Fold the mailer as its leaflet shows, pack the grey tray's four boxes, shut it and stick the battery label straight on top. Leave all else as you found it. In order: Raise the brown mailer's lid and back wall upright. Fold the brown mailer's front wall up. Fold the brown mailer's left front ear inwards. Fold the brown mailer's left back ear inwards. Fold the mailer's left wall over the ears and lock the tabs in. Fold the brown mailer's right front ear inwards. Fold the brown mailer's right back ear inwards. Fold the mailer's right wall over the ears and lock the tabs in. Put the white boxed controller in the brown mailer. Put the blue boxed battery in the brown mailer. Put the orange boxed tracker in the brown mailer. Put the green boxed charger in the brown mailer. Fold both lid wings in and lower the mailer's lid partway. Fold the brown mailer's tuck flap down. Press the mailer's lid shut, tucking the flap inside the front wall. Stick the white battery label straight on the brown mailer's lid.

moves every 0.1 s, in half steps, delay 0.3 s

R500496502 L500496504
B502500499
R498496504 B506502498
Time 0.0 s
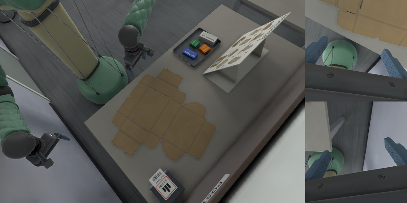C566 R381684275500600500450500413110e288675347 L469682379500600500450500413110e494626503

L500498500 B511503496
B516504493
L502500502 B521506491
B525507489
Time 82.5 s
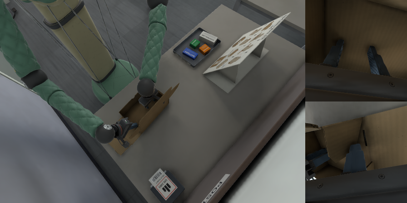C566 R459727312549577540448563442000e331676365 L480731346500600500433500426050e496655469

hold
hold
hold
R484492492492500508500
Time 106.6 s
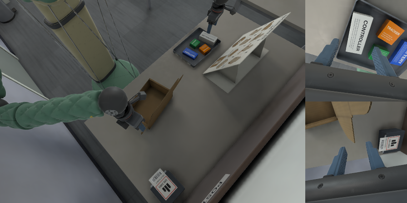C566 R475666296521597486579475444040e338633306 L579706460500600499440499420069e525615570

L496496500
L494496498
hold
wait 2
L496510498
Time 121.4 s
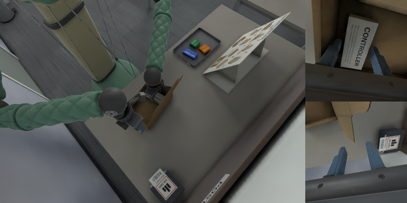C566 R474666296521597486579475444040e338633306 L489722356500600500442499418059e502655481

L562478583e538480567
L562484585500502500500
L560486581
L562488583
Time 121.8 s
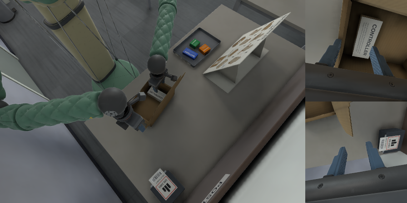C566 R474666296521597486579475444040e338633306 L496710366500600500442500418063e509651490

L562490585
L562492585e526472573
L558494583500502500500
L560496583500504500500
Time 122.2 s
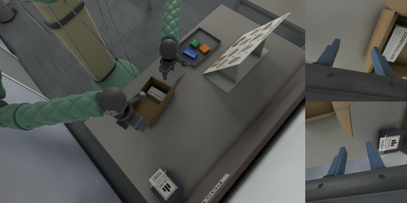C566 R474666296521597486579475444040e338633306 L510707384500600500442500419064e516648508

L558500585500504500500
L560502585500504500500
L560504583500504500500
L562504583500504500500e513464560
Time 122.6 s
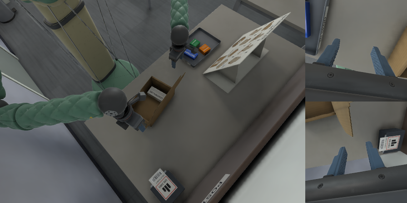C566 R474666296521597486579475444040e338633306 L524707402500600500440500420064e521641526

L560504581
L556504573500502500500
L543504559
L531502543500502500500
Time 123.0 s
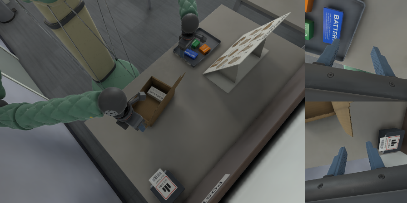C566 R474666296521597486579475444040e338633306 L537708420500600500438500422064e523634543

L514500520
hold
hold
hold
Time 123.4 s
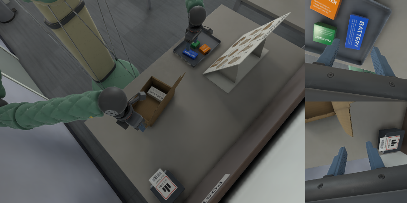C566 R474666296521597486579475444040e338633306 L546709431500600499437499423064e524628553

hold
hold
hold
L496498500
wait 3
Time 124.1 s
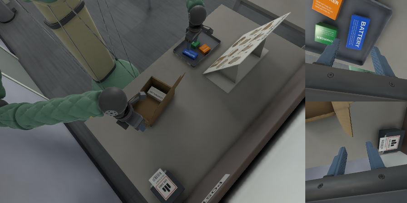C566 R474666296521597486579475444040e338633306 L546709431500600499437499423064e523628554

L500512500
L500530500
L498550498
L500558496
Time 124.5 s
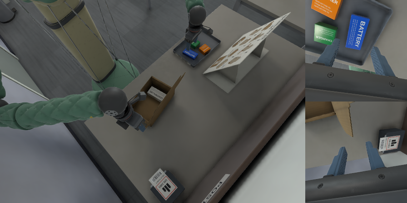C566 R474666296521597486579475444040e338633306 L545709431500600500437499423064e523628554

L500554496
L500542500
L498534502e499512478
L496530502
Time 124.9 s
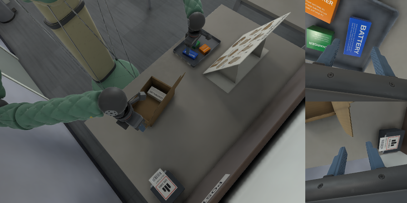C566 R474666296521597486579475444040e338633306 L546720430500600500437499423064e521632551

L498516500
hold
hold
L500496502500500500496
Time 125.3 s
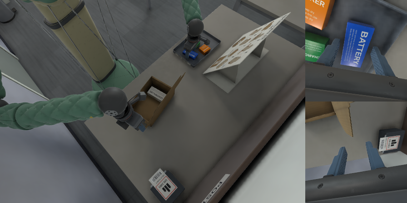C566 R474666296521597486579475444040e338633306 L546728430500600500437500423064e520635549

hold
L498498502500500500496
L498498502
L498498500500500500496
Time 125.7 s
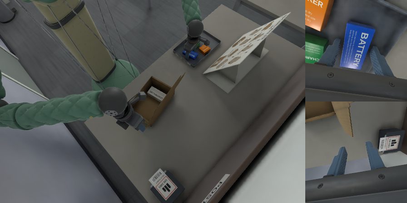C566 R474666296521597486579475444040e338633306 L546729430500600500437499423060e520635548

L500496500
L500496502500500500496
hold
L498498502500500500496
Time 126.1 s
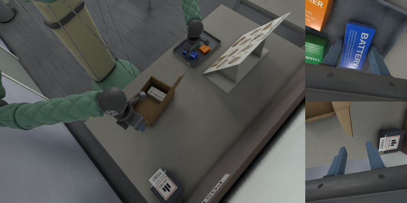C566 R474666296521597486579475444040e338633306 L546729430500600500437499423053e520635548

hold
L498498500500500500496
hold
hold
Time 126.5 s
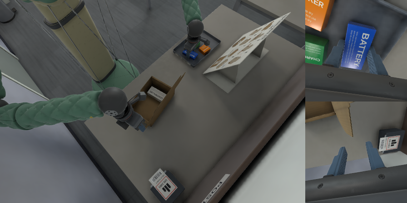C566 R474666296521597486579475444040e338633306 L546729430500600500437500422046e520635548

hold
L498478502
L496458498
L484444482
L467442463
L451450443
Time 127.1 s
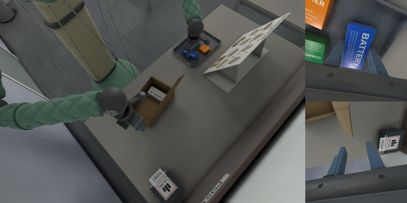C566 R474666296521597486579475444040e338633306 L546726430500600500437500423046e520635549

L442464429
L436472423e500526426
L436474423e500526422
L436474421500498500500e496526420
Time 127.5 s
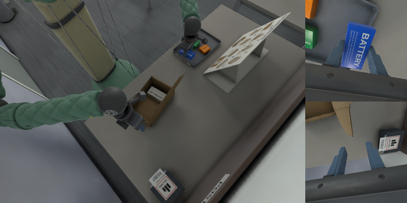C566 R474666296521597486579475444040e338633306 L538716420500600500437500422046e522635545

L434476420
L438474425
L438474425
L438474421
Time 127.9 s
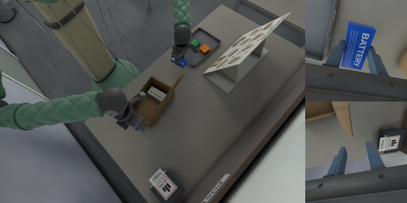C566 R474666296521597486579475444040e338633306 L524711402500600500438500422046e521640530

L440476423498498500500e486516412
L440478423e484514410
L440476421500496500500e478514405
L444480421500494500500e474512403
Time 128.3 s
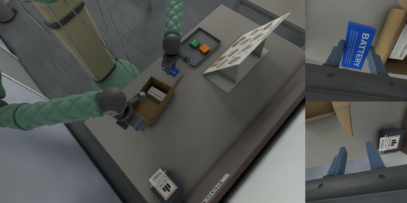C566 R474666296521597486579475444040e338633306 L510706385500600500438500422046e518646513

L446486419500494500500e470510403
L446492417498496500500e466508403
L448494415498496500500e466504401
L454496413
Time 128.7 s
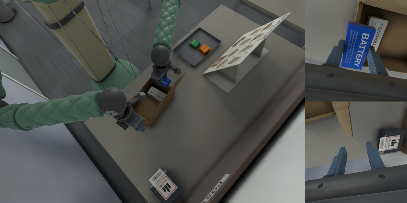C566 R474666295521597486579475444040e338633306 L497702366500600500441500419046e513648494

L462496417
L471496437
L481496460
L490496480
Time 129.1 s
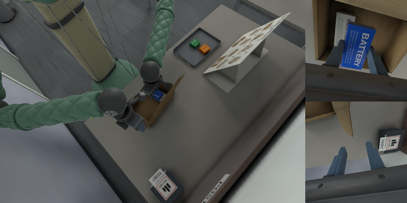C566 R474666296521597486579475444040e338633306 L487702347499600500443500418046e506650475

hold
hold
hold
hold
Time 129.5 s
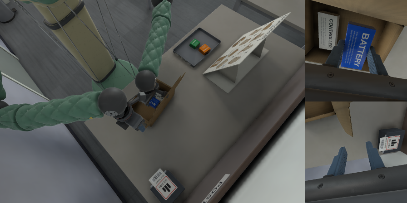C566 R474666296521597486579475444040e338633306 L483702338499600500443500418046e502649464

hold
hold
L502496504
hold
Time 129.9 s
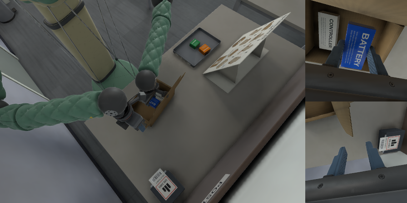C566 R474666296521597486579475444040e338633306 L483702338499600500443499418046e502649464

hold
hold
L504510508
L508526514500502498500
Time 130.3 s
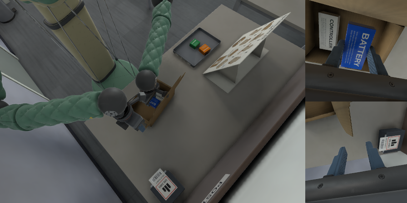C566 R474666296521597486579475444040e338633306 L484702339499600500443499418046e502649464

L510546516
L510560512500502500500e490506500
L506570508e486508494
L502572504e478510487
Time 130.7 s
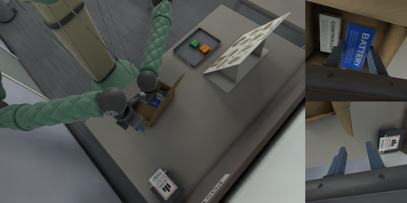C566 R474666296521597486579475444040e338633306 L485706340500600500442500419046e502650466

L498558502e478510487
L498542502
L500530504
L500520504498500500510
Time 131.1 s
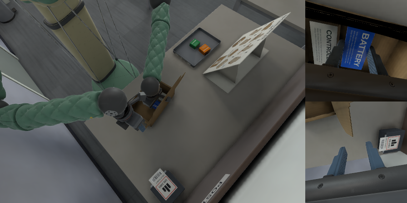C566 R474666296521597486579475444040e338633306 L486722341500600500441500419046e499653467

L500510504500500500507
hold
hold
hold
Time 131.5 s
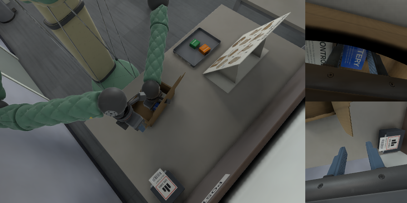C566 R474666296521597486579475444040e338633306 L486729341500600500441500419049e497654467

hold
L500476502
L500452502
L500426502
L502410506e526478495
L513412524500504500500e536476509
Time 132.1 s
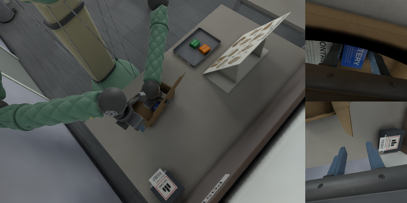C566 R474666296521597486579475444040e338633306 L486727341500600500441500419053e497654467

L525428545500508500500e539480531
L540454569500508500500e541486555
L552476585500506500519e540490571
L558488595500504500500e538490581
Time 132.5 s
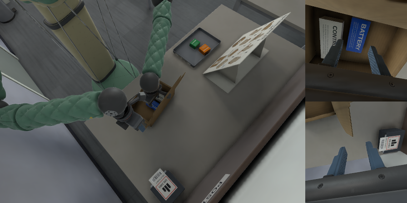C566 R474666296521597486579475444040e338633306 L487710343500600500440500420053e503650469

L558492595500504500500e534488581
L558494591502504502500e530486579
L558496589502504502500e528484575
L562496589e528480579
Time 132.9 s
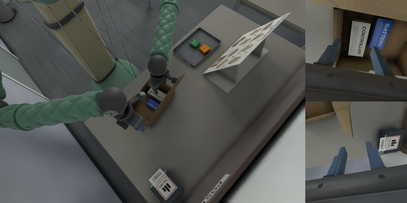C566 R474666296521597486579475444040e338633306 L498704360500600499437500423071e512648486

L562498587500504500500e524478577
L566500588500506500500e522474575
L568500588500506500500e520472572
L570502584500506500500e520470568
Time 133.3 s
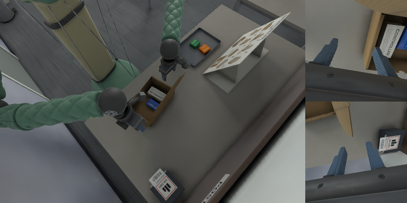C566 R474666296521597486579475444040e338633306 L511703380500600500434500424072e519644506

L572504580500510500500
L576506576500514500500
L580506574500518500500
L578504574500516500500
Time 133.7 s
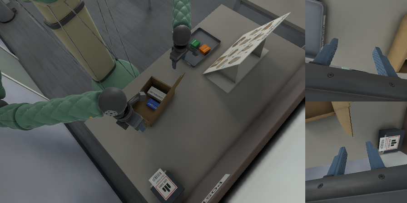C566 R474666296521597486579475444040e338633306 L525704398500600500431500428072e524638524

L576504576500510500500
L576504578500508500500
L574504574e511468538
L578504570500502498500
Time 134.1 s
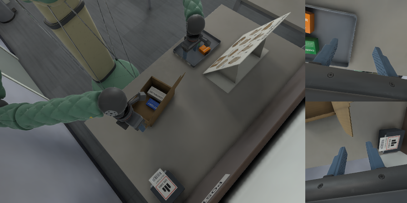C566 R474666296521597486579475444040e337633306 L543705414500600500423499436072e527631539

L575504562
L559504549
L541502535
L522500519
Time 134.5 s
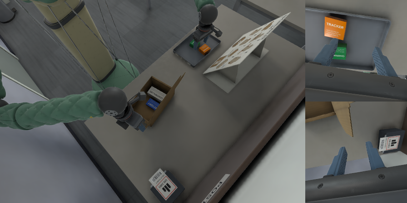C566 R474666296521597486579475444040e337633306 L560707430500600500421500439072e529623550

hold
hold
hold
hold
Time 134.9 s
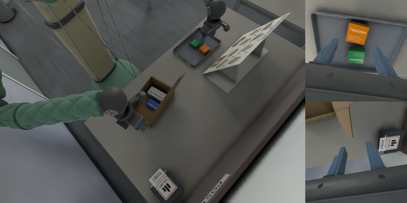C566 R474666296521597486579475444040e338633306 L570708438500600500420500439072e529621554

L496498500
hold
hold
L498496500
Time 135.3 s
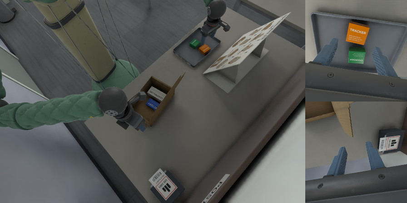C566 R474666296521597486579475444040e338633306 L570708438500600500421500439072e529621554

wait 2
L498516498500502500500
L498536496
L496554496
L498560496500502500500
L498554496
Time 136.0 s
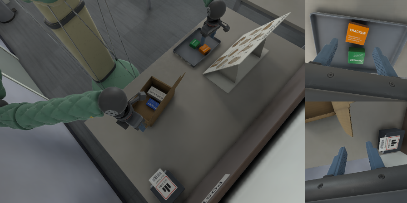C566 R474666296521597486579475444040e338633306 L570709437500600500420500440072e529621553

L498544500
L498536502
L498532500
L500516500e503508478
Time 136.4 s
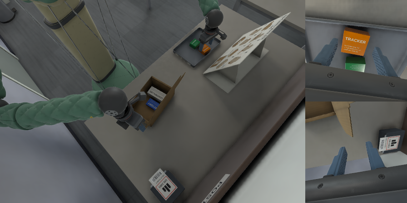C566 R474666296521597486579475444040e338633306 L569722436499600500419499441072e526627549

L500502502
hold
L498496502500500500496
hold
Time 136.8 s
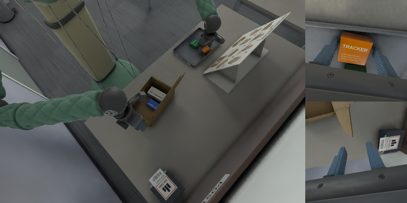C566 R474666296521597486579475444040e338633306 L569729436500600500419499441072e525629547

L498498500500500500496
L498498500
L498496500500500500496
L498496502
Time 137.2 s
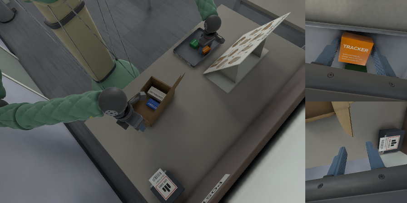C566 R474666296521597486579475444040e338633306 L569729436500600500419500441068e526629547

L498498502500500498496
hold
L498496500500500500496
hold
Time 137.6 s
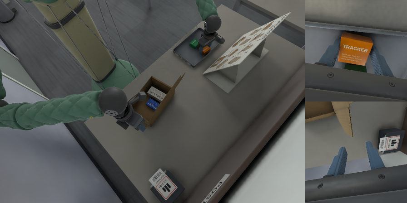C566 R474666296521597486579475444040e338633306 L569729436499600500419499441060e526629547

L500496500500500500496
hold
hold
hold
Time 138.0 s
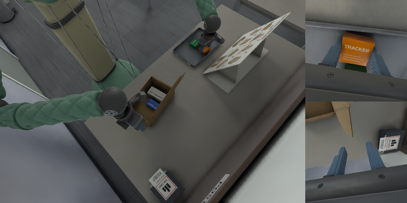C566 R474666296521597486579475444040e338633306 L569729436500600500419500441054e526629547

hold
L498498502
L498498504
L500496504
L500496502
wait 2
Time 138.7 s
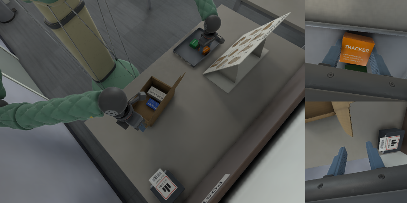C566 R474666296521597486579475444040e338633306 L569729436500600500419500441053e526629547

L498476500
L494454498
L478442481500498500500
L455444461500496500500
L435454442500496500500
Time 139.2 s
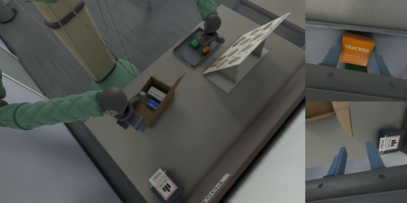C566 R474666296521597486579475444040e338633306 L569728436500600500419500441053e526629548

L425466434500496500500
L420472428500496500500e499522444
L420474428500496500500e499522440
L422476430500496502500e495526438
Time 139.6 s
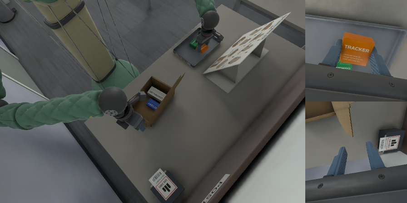C566 R474666296521597486579475444040e337633306 L561717429500600500421500439053e527628546

L422476430e494530434
L420476428500496500500e492528430
L420478430500496500500
L418478430500496500500
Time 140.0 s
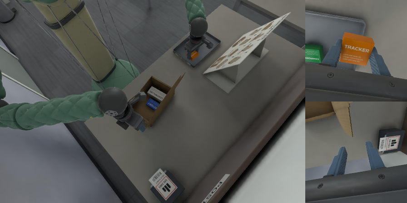C566 R474666296521597486579475444040e338633306 L544711413500600500423500437053e526632536

L420480432500494500500
L420480430498494500500
L422480430498494500500
L422480432500492500500e478522417
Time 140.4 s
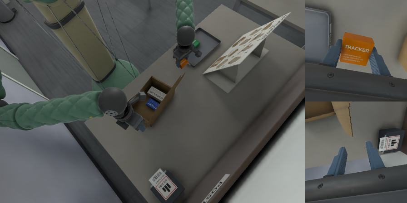C566 R474666296521597486579475444040e338633306 L527707397500600500424500434053e524638523

L420482430500490500500e476522413
L420488428500488500500e468524411
L420494430500486500500e462526413
L422494430498488500500e460522413
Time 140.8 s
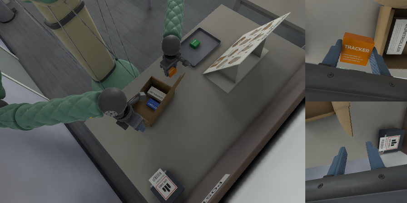C566 R474666296521597486579475444040e338633306 L509703381500600500428500430053e519644507

L422494430498492500500e458518413
L422494428498494500500e454514409
L422496426500494500500e452512407
L424496430500494500500e452508411
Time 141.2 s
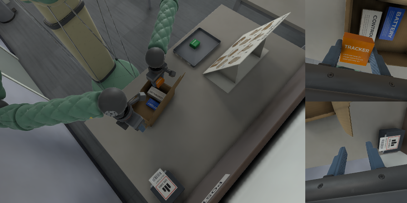C566 R474667295521597486579475444040e338633306 L491702365500600500435500424053e511650490

L429496434498494500500e452506419
L443496449498494500500e460502433
L461496465
L480494484
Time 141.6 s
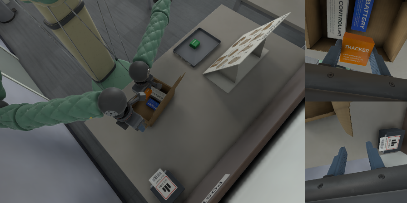C566 R474666296521597486579475444040e338633306 L474702348500600500439500421053e501653472

L494496498
hold
hold
hold
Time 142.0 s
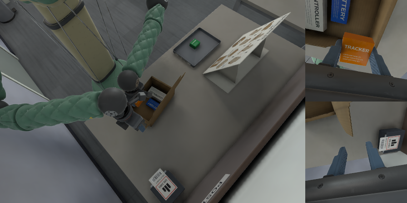C566 R474666296521597486579475444040e338633306 L465701339500600500441500419053e495653463

hold
L500512502
L500530504
L500550504502498500500
